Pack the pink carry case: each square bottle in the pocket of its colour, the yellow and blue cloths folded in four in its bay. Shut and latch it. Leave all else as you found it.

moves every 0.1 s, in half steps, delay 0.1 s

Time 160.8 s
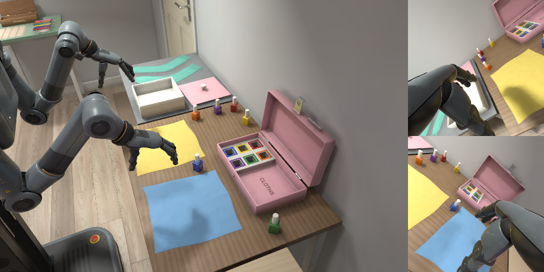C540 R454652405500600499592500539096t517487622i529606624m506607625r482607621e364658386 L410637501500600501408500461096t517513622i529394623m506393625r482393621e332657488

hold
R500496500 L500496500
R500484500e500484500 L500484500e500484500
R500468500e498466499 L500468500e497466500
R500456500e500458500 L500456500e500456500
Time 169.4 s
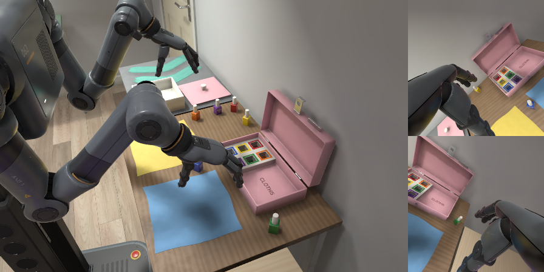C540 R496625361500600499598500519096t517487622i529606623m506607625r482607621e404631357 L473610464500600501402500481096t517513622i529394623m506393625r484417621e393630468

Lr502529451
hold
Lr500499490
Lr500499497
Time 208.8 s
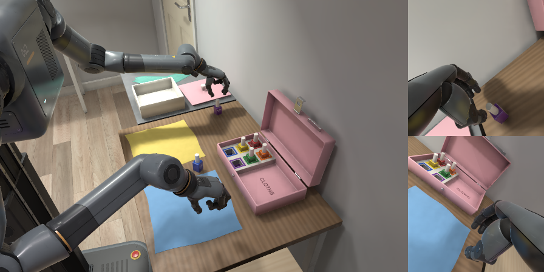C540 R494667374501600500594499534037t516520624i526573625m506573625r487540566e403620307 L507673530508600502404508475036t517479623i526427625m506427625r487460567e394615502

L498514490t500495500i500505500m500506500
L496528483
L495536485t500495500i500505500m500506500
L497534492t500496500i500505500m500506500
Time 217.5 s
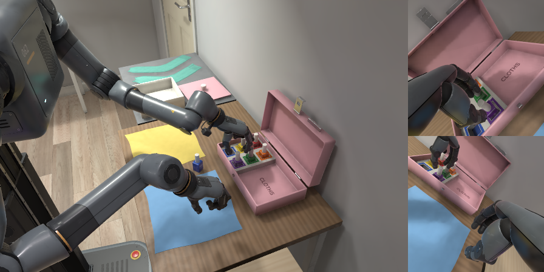C540 R494667374501600500594500534037t516520624i526573625m506573625r487540566e403620307 L520672439508600501401508490036t516480624i526427625m506427625r487460567e409624473

L401498505502476501500e418524503
L384522506500470500500e401524499
L383528508500470500500e397520494
L403524506500476500500e414512492
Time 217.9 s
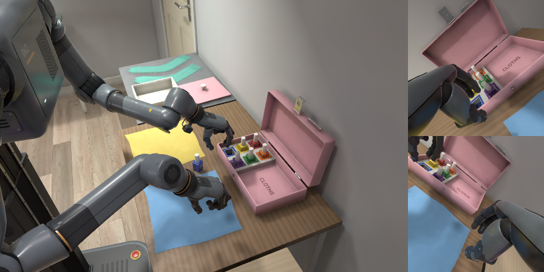C540 R494667374501600500594500534037t516520624i526573625m506573625r487540566e403620307 L501669440508600502404508474036t516480624i526427625m506427625r487460567e393629474

L431518504502484501500
L462512501500490503500
hold
L498502499
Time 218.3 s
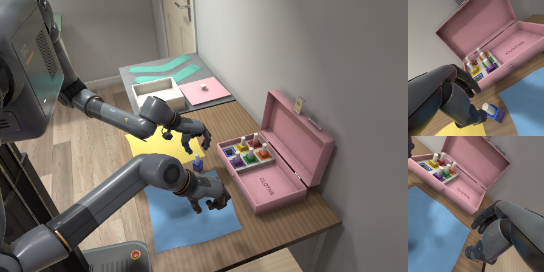C540 R494667374501600500594499534037t516520624i526573625m506573625r487540566e403620307 L485673441508600503408508461036t516480624i526427625m506427625r487460567e379630473

hold
Lt500498500i500501500m500502500
L500512497t500494500i500504500m500506500
L500526494
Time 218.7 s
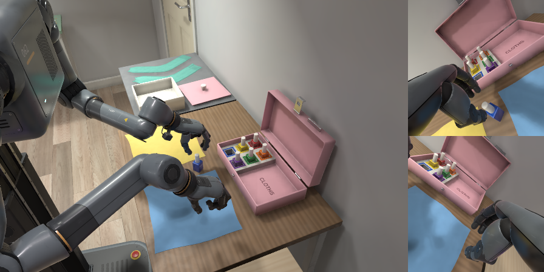C540 R494667374501600500594499534037t516520624i526573625m506573625r487540566e403620307 L485674441507600503408508461033t516478624i526428625m506429625r487460567e379631472

L502532494t500495500i500504500m500506500
L503530497t500495500i500504500m500506500
L500524500i500504500m500506500
L497518500t500495500i500504500m500506500
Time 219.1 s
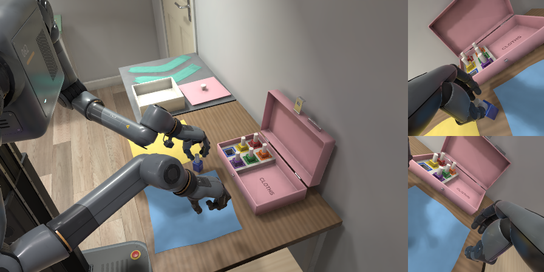C540 R494667374501600500594499534037t516520624i526573625m506573625r487540566e403620307 L485680440507600503408508461021t516472624i525433625m506435625r487460567e379631471

L497510500t500495500i500505500m500506499
L500504500t500495500i500505500m500506499
Lt500495500i500505500m500506500
Lt500500499i500505500m500501500
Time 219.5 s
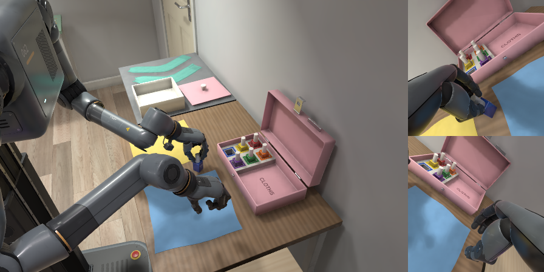C540 R494667374501600500594499534037t516520624i526573625m506573625r487540566e403620307 L485682440507600503408508461011t516468624i525438625m506442625r487460567e379631471

Lt500500499i500505500m500499499
Li500505500m500499499
Lt501493499i500500499m500504499
Lt501488498i500501499m500506499r500500498
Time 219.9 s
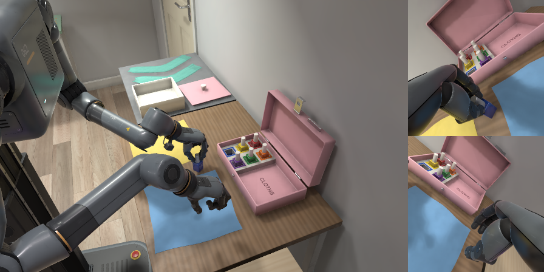C540 R494667374501600500594499534037t516520624i526573625m506573625r487540566e403620307 L485682440507600503408508461010t516469624i524442625m506442624r487460567e379631471

Lt501491498i500500499m500504499r500500497
L500484500t501492498i500503499m500504498
L500460500t501492498i500504499m500505498r500500497
L504436501r500500497e506498505
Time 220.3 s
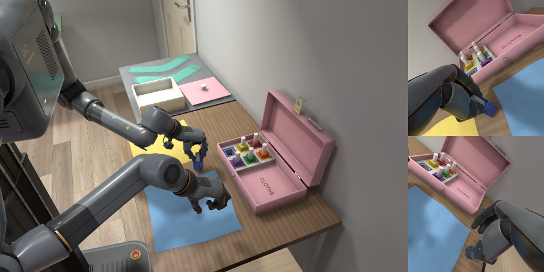C540 R494667374501600500594499534037t516520624i526573625m506573625r487540566e403620307 L485679440507600503408508461009t517467624i525440625m506443625r487460564e379631471

L509416502e515498507
L523418510500510500500t501490497r500500497
L541432520500524500500t501489497i500505498m500506497
L563454531500540500500t501488496m500507497r500499497
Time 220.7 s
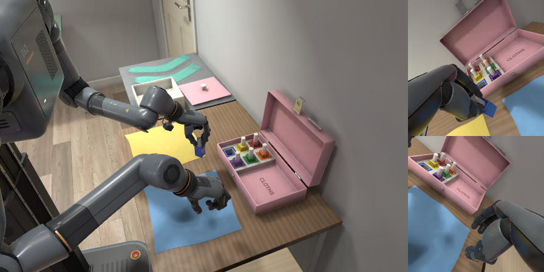C540 R494667374501600500594499534037t516520624i526573625m506573625r487540566e403620307 L489663442508600503406508466008t517467624i525441625m506443625r487460560e382630473

L582474539500556500500
L585492542500562500500r500499498
L581508541498560499500t500489497r500499498
L565526532497544497500
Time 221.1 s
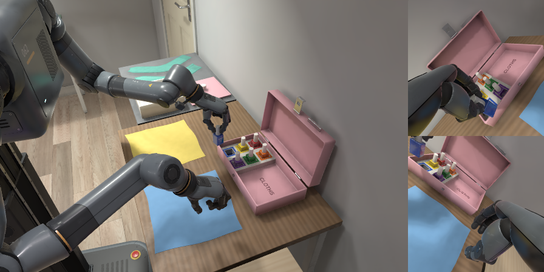C540 R494667374501600500594499534037t516520624i526573625m506573625r487540566e403620307 L506659450507600501400507507008t517466624i525441624m506443625r487459558e395625486

L544544525497522497500
L522552514498508499500
L509552505
L502536501
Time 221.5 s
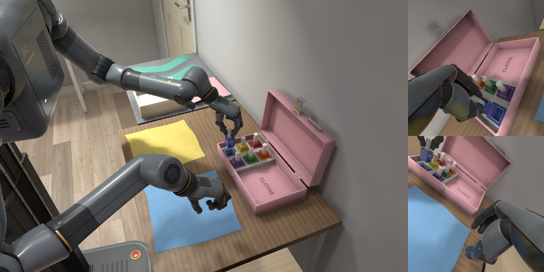C540 R494667374501600500594499534037t516520624i526573625m506573625r487540566e403620307 L514668454507600498403507523008t516466624i525441624m506443625r487458556e403620491

hold
L498502499
hold
hold
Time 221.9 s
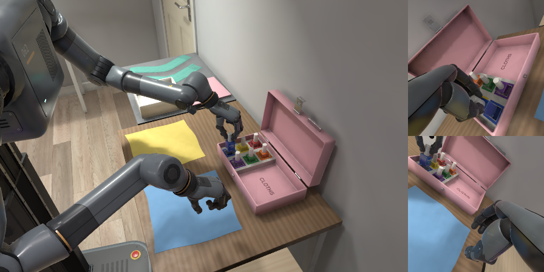C540 R494667374501600500594499534037t516520624i526573625m506573625r487540566e403620307 L514671454507600498403508523008t516466624i525441624m506443625r487458556e403620490

L498504499504496498500
L495508496507490498500
L495510493504488498500
L495510496504492498500
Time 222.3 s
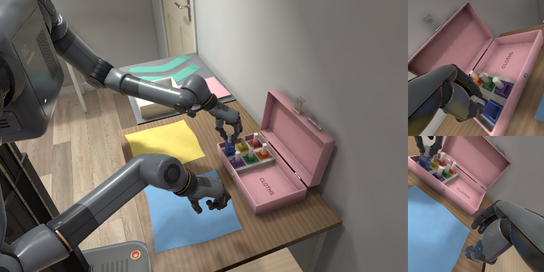C540 R494667374501600500594499534037t516520624i526573625m506573625r487540566e403620307 L514672453509600501402508519008t516466624i525441624m506443625r487458556e402622488

L497510497503496500500
L500510500
L500512500
L500510500
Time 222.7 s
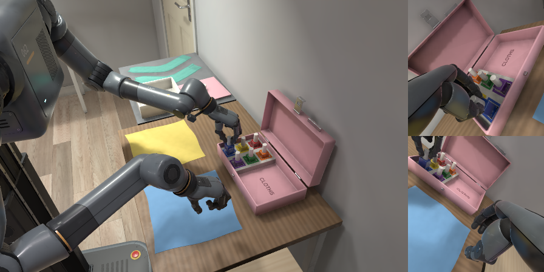C540 R494667374501600500594499534037t516520624i526573625m506573625r487540566e403620307 L514675453509600503402508516008t516466624i525441624m506443625r487458556e401623485

L500510500
L500510500
L500510500
L500512500
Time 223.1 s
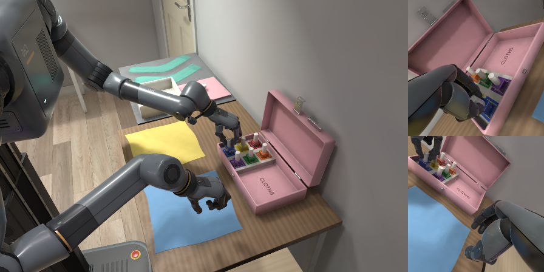C540 R494667374501600500594499534037t516520624i526573625m506573625r487540566e403620307 L514677453509600503402508516008t516467624i525441624m506443625r487458556e401623484

L500512500t501489497m500508496r500499500
L500510500
L498506499
Lt501490497i500504499m500507497
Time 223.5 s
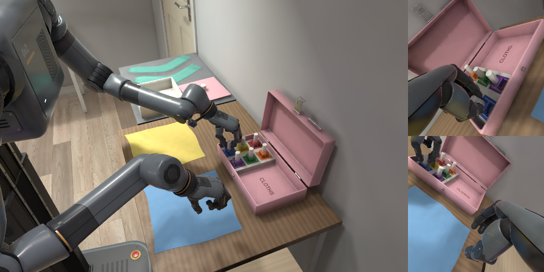C540 R494667374501600500594499534037t516520624i526573625m506573625r487540566e403620307 L514680453509600503402508516008t516467624i525441624m506444625r486457556e401624484

L499502502t501492498i500502499m500506497
hold
Lt501493498
R493514502500502500500 Lt500497499i500501500m500503499
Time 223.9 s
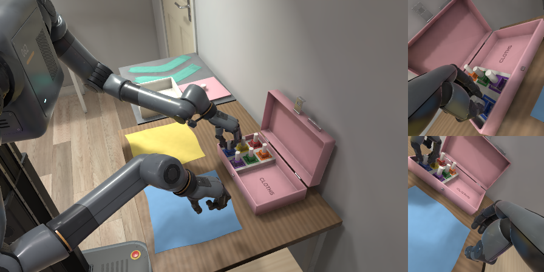C540 R494667374501600500594499534037t516520624i526573625m506573625r487540566e403620307 L514680453509600503402508516008t516467624i525441624m506443624r486457556e401624484

R482536503500504500500 L500500500t500501500i500500501m500500501
R469562505500508500500 Lt500501500i500499500m500499500
R459582507499510502500 Lt500501500i500498500m500498500
R462576507499508502500 L499498502t500502500i500497500m500498500
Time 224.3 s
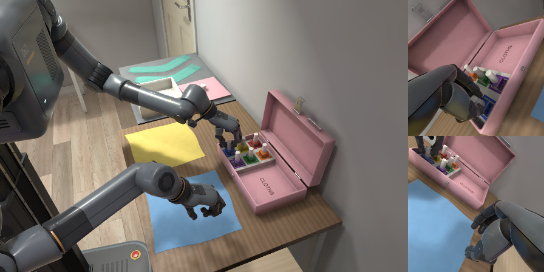C540 R489677375500600500595500530037t516520624i526573625m506573625r487540566e398622310 L514680453509600503402508516011t516469624i525440625m506442625r486457556e401624484

R472554505500506500500 Lt500504500i500496500m500496500
R485530503 L500486500t500508500i501491500m500488500r500502504
R494512500 L500466497t500510500i501489500m500487500r500501505
L494446492500498500500i501492500r500501505e497494516
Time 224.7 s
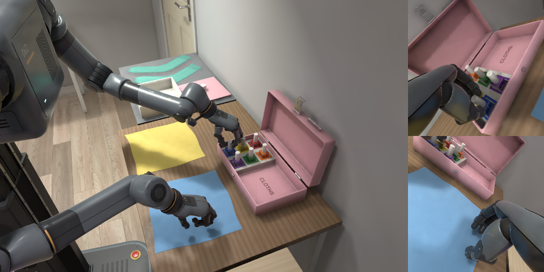C540 R484687376500600499596500527037t516520624i526573625m506573625r487540566e392624315 L514677453509600503402508516024t516474624i525433625m506434625r487458558e401624484

L483434486499496502500r500501506
L458448466499486504500t501501500r500501505
L426476442498472509500r500501504
R498498499 L408496426498464509500
